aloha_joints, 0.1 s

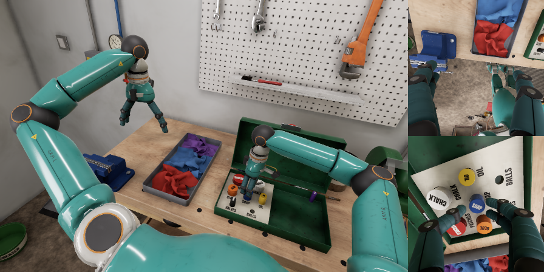R joints 109 42 -71 96 95 -93 -84, 475 -25 71, 0 0 -100, -95 31 0, 34, tips 0 -26 146, 12 25 147, -12 25 146. L joints 135 93 -80 97 -63 114 -51, 416 357 297, 0 0 -100, 0 -100 0, 126, tips 0 75 145, 12 -74 147, -12 -74 147. Torso joints 427. Base. Camera -119 7 665, 81 22 -55, 29 -96 5
[2.358, 1.630, -1.388, 1.693, -1.095, 1.998, -0.897, 1.00, 0.000, 0.075, 0.145, 0.012, -0.074, 0.147, -0.012, -0.074, 0.147, 1.907, 0.741, -1.234, 1.678, 1.665, -1.623, -1.465, 0.27, 0.000, -0.026, 0.146, 0.012, 0.025, 0.147, -0.012, 0.025, 0.146, 0.427, 0.000, 0.000, 0.000]

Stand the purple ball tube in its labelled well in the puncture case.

[2.358, 1.630, -1.388, 1.693, -1.095, 1.998, -0.896, 1.00, 0.000, 0.075, 0.145, 0.012, -0.074, 0.147, -0.012, -0.074, 0.147, 1.926, 0.770, -1.212, 1.676, 1.692, -1.653, -1.455, 0.27, 0.000, -0.026, 0.146, 0.012, 0.025, 0.147, -0.012, 0.025, 0.146, 0.427, 0.000, 0.000, 0.000]
